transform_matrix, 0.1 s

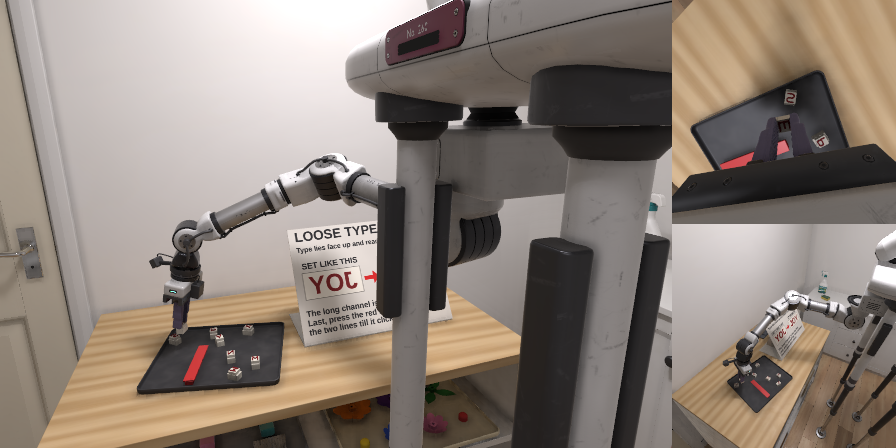R 673 493 875, 10 20 -98, 92 -40 1, 18. Base. Camera -359 401 1358, 93 -29 -25, -30 -95 -3
matrix: 0.391 0.916 0.095 0.673 0.894 -0.402 0.196 0.493 0.218 0.008 -0.976 0.875; gripper: 0.018
base: 0.000 0.000 0.000

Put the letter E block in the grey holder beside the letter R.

matrix: 0.633 0.762 0.140 0.708 0.744 -0.648 0.165 0.440 0.216 -0.001 -0.976 0.884; gripper: 0.000
